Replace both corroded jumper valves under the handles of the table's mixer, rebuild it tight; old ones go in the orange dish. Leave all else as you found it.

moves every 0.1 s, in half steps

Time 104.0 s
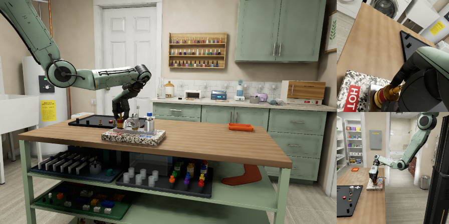C510 R442560517500600500418500558016t520532648i520580650m508554576r487551567e399505455

Rt501510498i502490498
R499500498500502500500t500502500i500498500
R499500498500506500500t500499500i500501500
R500500500500512500500
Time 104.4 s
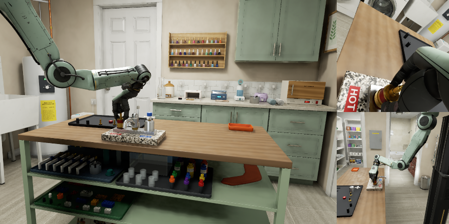C510 R442560517500600500420500560018t519531649i520581651m508554576r487551567e399505455

R500500500500522500500t501499500i500501500
R502500499500542500500i500501500
R501500497500560500500t500496500i499504500
R499500498502572499500t500495500i499507499m500499505r500499505
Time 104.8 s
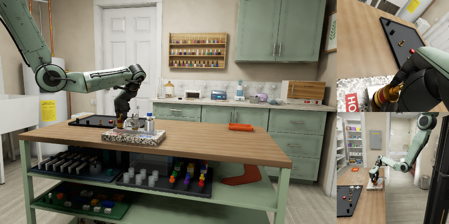C510 R442560517499600499441500581020t520529649i520583651m508554576r487551567e393508449

R499500498502580499500m500498508r500499506
R499500498500584500500i500502500m500498509r500499506
R499500498499582498500m500500507r500499507
R499500498499576498500m500500506r500499506
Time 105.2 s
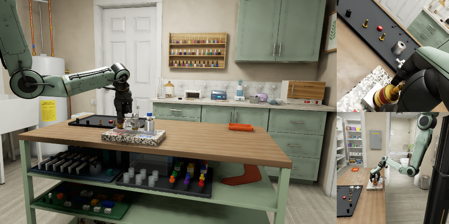C510 R442560517499600499498501600025t520525649i519588650m508552585r487549575e377514440

R500500500502572499500i500499500m500500503r500499505
R500500500502566499500m499500502
R497500499499560498500
R497500499499558498500
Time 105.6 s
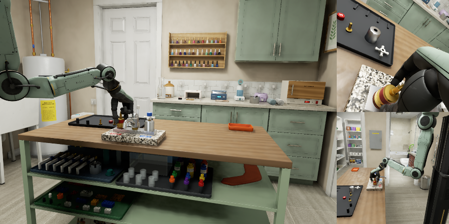C510 R442560517499600500552501585025t520525649i520588650m508552589r487548580e367515434

R500500500499556498500
R500502500499554498500
R498500501500556500500
R497500499500556500500
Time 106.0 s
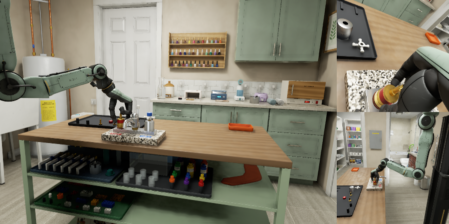C510 R442560516499600500580501561025t520525649i520588650m508552589r487548580e364515432

R500502500499556498500
R500502500500554500500
R498500501500534500500
hold
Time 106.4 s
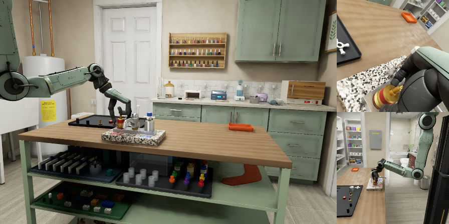C510 R442560516500600500596500528025t520525649i520588650m508552589r487548580e365515434

hold
hold
Rt500503500i500496500
Rt500505500i500494500
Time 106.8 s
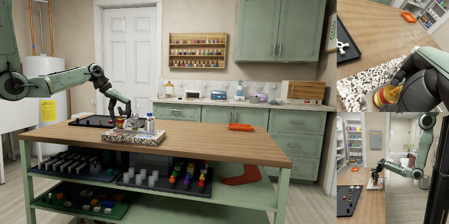C510 R442560516500600500596500528023t520527649i520586650m508552589r487548580e365515434

hold
Rt500504500i501494500
Rt500504500i501494500
Rt500499500i500498500
Rt500505499i500493498r500500499
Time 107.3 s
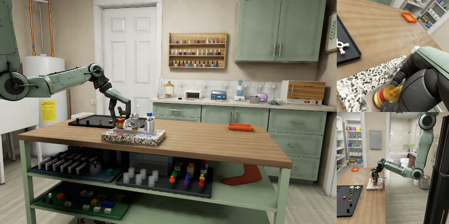C510 R442560516500600500596500528018t520529649i520581651m507552589r487548580e365515434

R500500500t500511497i501488496m501500497r500500496
Rt501516496i502484495m501500496
Ri502485496r500500496
R500498500500490500500m500500496r500500497
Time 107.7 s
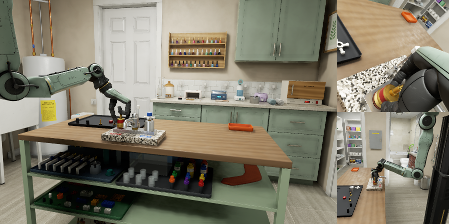C510 R442560516500600500596500528016t520531648i520580650m508552585r487548576e365515434

R500498500500472500500m500500496r500500497
R500498500500456500500m500500496r500500497
R500498500500448500500m500500496r500501497
R500498500502444499500
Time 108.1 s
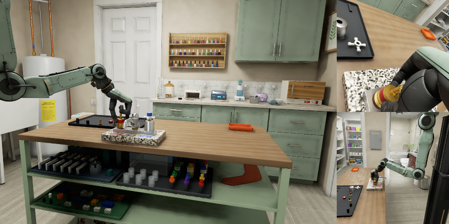C510 R442560516500600499581500559016t520531648i520580650m509552580r487549571e364515432

R500498500502442499500m500500496r500501497
R500498500500444500500
R501498502500444500500
R501498502501442502500m500502499r499502498
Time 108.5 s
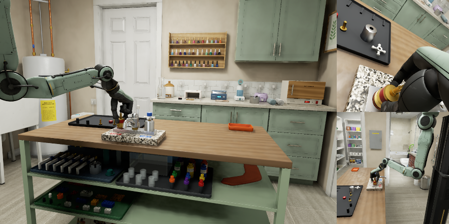C510 R442560517500600500548500588016t520531648i520580650m509552577r487550569e366515433

R500498500501440502500
R500498500500436500500
R500498500500432500500
R500498500500428500500
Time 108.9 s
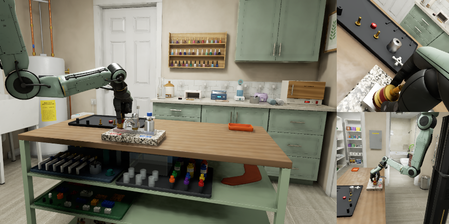C510 R442560517500600500507500600016t520532648i520580650m509554576r486552567e374514438

R501498502500422500500
R501498502500416500500
R500498500498412501500
R498498501498410501500
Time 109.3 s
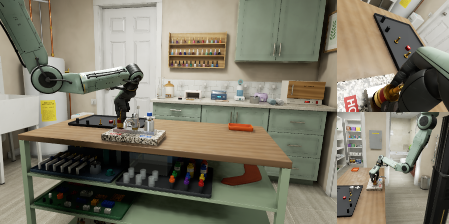C510 R442560517500600500440500580016t520532648i520580650m509554576r486552567e390510448

R498498501498416501500
R500498500498448501500
R500498500498482501500
hold
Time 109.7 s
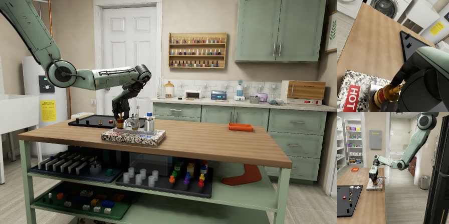C510 R442560517500600500418500557016t520532648i520580650m509554576r486552567e400505455

hold
R500498500500502500500t500507498i501492498
R500498500500506500500t501500500i500499500
R499498498500512500500t500499500i500501500
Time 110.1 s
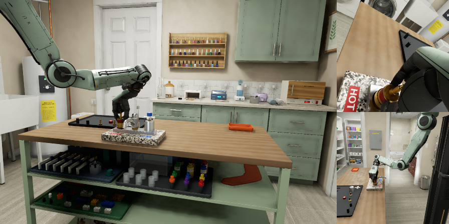C510 R442560517499600500419500559018t520531648i520580650m509554576r486552567e399505455

R499498498500518500500
R502500499500536500500t500499500i500501500
R502502499500556500500i500501500
R499500498500572500500t500496500i499505500m500500501r500500501
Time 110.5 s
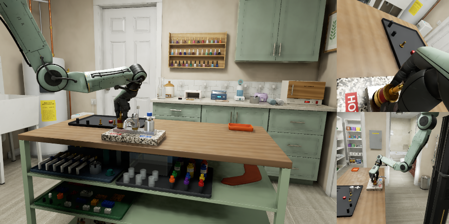C510 R442560517499600499444500583020t520529648i520583650m509554576r486552567e394508450

R499500498500580500500t500496500i499506500m500499506r500498505
R499500498501582497500i500504500m500498509r501497508
R499500498501582497500i500501500m499498509r501497508
R499500498500578500500m499500507r500499506
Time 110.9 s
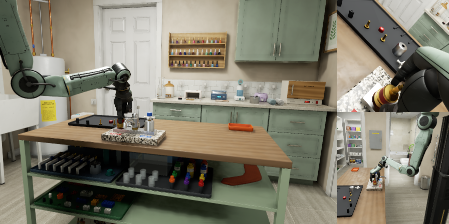C510 R442560517499600499495501600025t520526648i520588650m508552585r487549575e378513440

R499500498500572500500m500500503r500500504
R499500498501566497500m500500503r500500503
R497500499501562497500m500500502
R498502501499558498500
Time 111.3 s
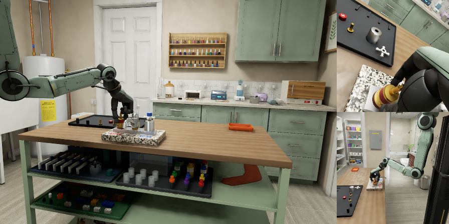C510 R442560517499600500550500587025t520526648i520588650m508552589r487548579e367515434

R500502500499556498500
R500502500500556500500
R498500501500556500500
R497500499499556498500
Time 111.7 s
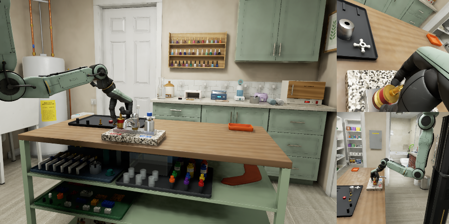C510 R442560516499600500581501558025t520526648i520588650m508552589r487548579e364515432

R497500499499556498500
R498500501500556500500
R500500500500538500500
hold
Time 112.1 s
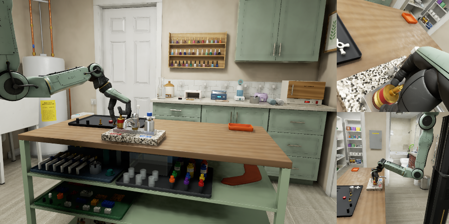C510 R442560516500600500596500529025t520526648i520588650m508552589r487548579e365515434

R500500500
R500500500500500500500
hold
Ri500498500
Rt500504500i501495500
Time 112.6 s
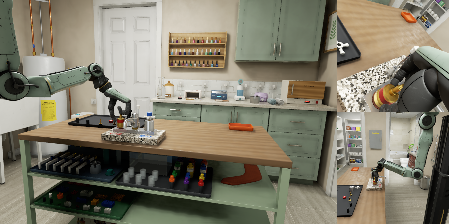C510 R442560516500600500596500528025t520526648i520588650m508552589r487548579e365515434

Ri501494500
Rt500504500i501494500
Rt500503500i500494500
Rt499503500i499499499
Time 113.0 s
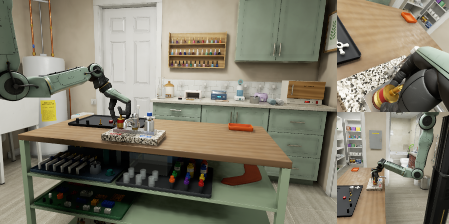C510 R442560516500600500596500528018t519530649i520582650m508552589r487548579e365515434

Rt500502500i500496499
Rt500507499i501491498m500500497r500501498
Rt501512497i502486497m500500496r500500496
Rt501513497i502485497
Rt501514497i502485496m500500496r500500497
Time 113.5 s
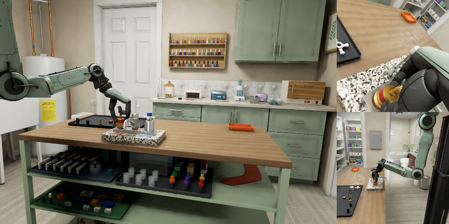C510 R442560516500600500596500528016t520531648i520580650m508552586r487548576e365515434

R498500501500484500500t501512498i502487497m500500496r500500497
R498500501500464500500t500507499i501491498m500500496r500500497
R500498500500452500500m500500496r500501497
R500500500500446500500t501509498i502489498m500500496r500501497
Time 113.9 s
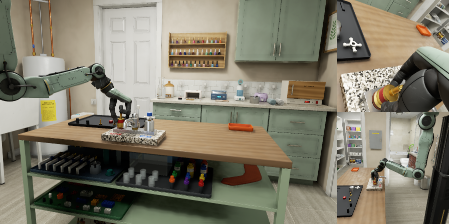C510 R442560516500600500587500549016t520531649i520580650m508552581r487549572e364515432

R498500501500444500500t501511497i502487497m500500496r500501497
R498500501500444500500t501513497i502485496r500501497
R500500500501444502500t501513497i503483496m500501498
R500498500501444502500r500501498
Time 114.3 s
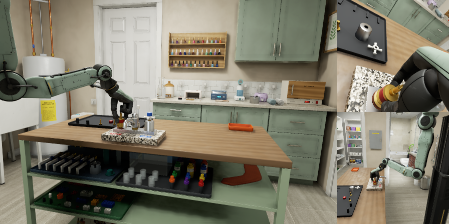C510 R442560517500600500555500584016t520532648i520580650m508553577r487550569e365515432

R498498501500442500500t501513497m500501499r500502499
R498500501500438500500m500501499
R498500501500436500500
R498500501500432500500
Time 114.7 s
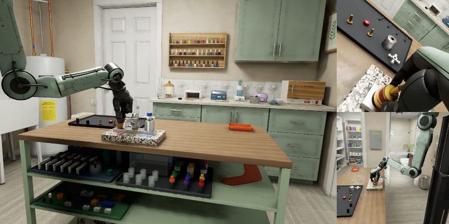C510 R442560517501600500517500599016t519532648i520580650m508554576r487552568e372515437

R498500501498426501500
R498500501498420501500
R498500501499414503500
R500500500499410503500
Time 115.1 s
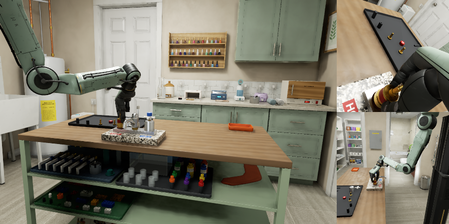C510 R442560517500600500450500587016t519532648i521580650m508554576r487552568e387511446

R499500498500410500500
R497500499500424500500
R499500498498460501500
hold
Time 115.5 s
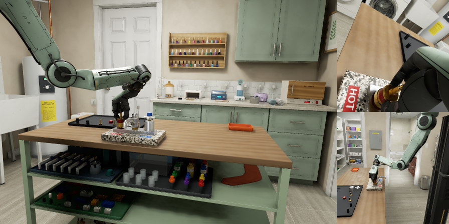C510 R442560518499600500418499558016t519531648i521580650m508554576r487552568e399505455

Rt502512497i502486496
R501500497499500498500t502514496i502484495
hold
hold
R500500500500500500500
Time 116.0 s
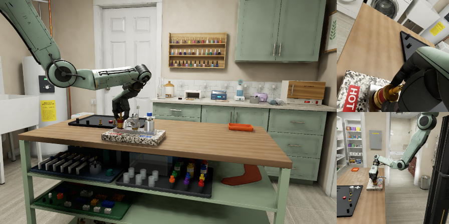C510 R442560518500600500418500557016t519532648i520580650m508554576r487552568e400504455

hold
hold
hold
R500500500500500500500
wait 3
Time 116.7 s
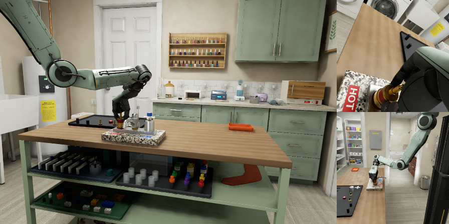C510 R442560518499600500418499557016t520531648i520579650m508554576r487552568e400504456

R499498498500504500500t502511498i502488497
R501498497499506498500t501504499i501495499
R501498497499512498500t501500500i500501500
R501498497500520500500t500499500
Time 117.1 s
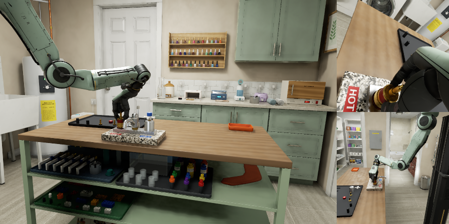C510 R442560518500600500422500562019t519530648i520581650m508554576r487552568e399505455

R501500497500538500500
R501500497500556500500t501499500i500500499
R499500498500572500500t501497500i500502500
R499500498500580500500t500495500i499506500m500499503r500499503
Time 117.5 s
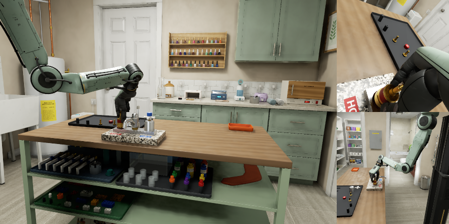C510 R442560517499600499457501590021t520528648i520583650m508554576r487552568e390510447

R499500498502582499500t500497500m500499507r500498506
R500500500502582499500t500498500i500503500r500499506
R500500500500578500500m500500507r500499506
R499498498499572498500m500500507r500498505
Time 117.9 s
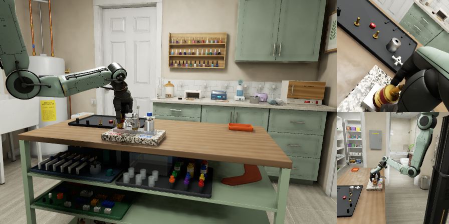C510 R442560517499600499516501599025t519526648i520587650m508553584r487550576e375514438

R499500498501568497500m500499506r500498505
R498500501501562497500m500500503
R498500501501558497500m500500502
R500500500499556498500
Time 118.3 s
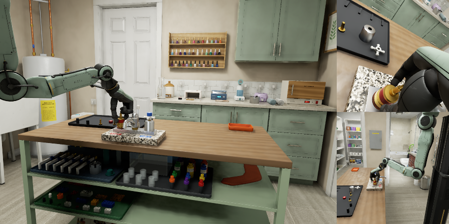C510 R442559517500600500555500584025t519526648i520587650m508553589r487548579e366515433

R499502498500556500500
R500500500500556500500
R498500501500556500500
R498500501499556498500
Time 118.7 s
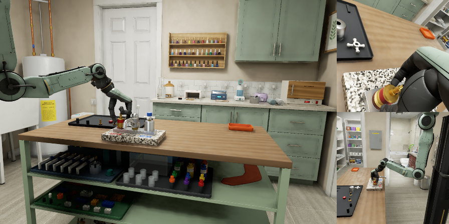C510 R442559516499600500584500554025t519526648i520587650m508553590r487548579e364515432

R498502501499556498500
R498500501500538500500
hold
hold
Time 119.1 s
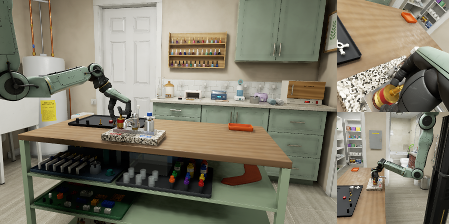C510 R442560516500600500596500528025t519526648i520587650m508553590r487548579e365515434

Ri500499500
Rt500503501i500496500
Rt500504501i500495500
Ri500495500
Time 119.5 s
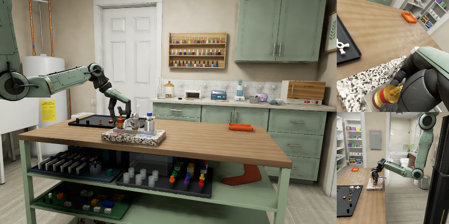C510 R442560516500600500596500529022t520528649i520584650m508553590r487548579e365515434

Rt500505500i500495500
Rt500506500i500495500
Ri500500499
Rt500507498i501492498m500500499
Rt501516495i502483495m500500496r500500497
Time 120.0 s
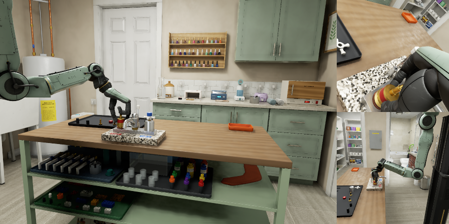C510 R442560516500600500596500529016t519532649i520582650m508553589r487548579e365515434

Rt502524492i504474492r500500496
Rt502524492i504474492m500500496
R500500500500486500500m500500496r500500497
R500500500500466500500m500500496r500500497
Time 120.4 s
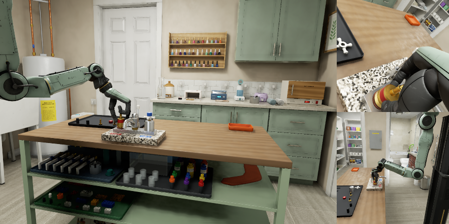C510 R442560516500600500593500536014t520533648i520580650m508553584r487549575e365515433

R502498499500452500500t502524493m500500496r500500497
R502498499500446500500m500500496r500501497
R500498500500446500500m500500496r500501497
R500498500500446500500
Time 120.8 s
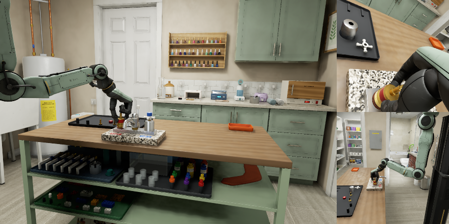C510 R442560516500600499572500570014t521533648i520580650m508553578r487550571e364515432

R501498502501444502500m500501497r500501497
R501498502501444502500
R500498500500442500500
R500500500500440500500r500502499
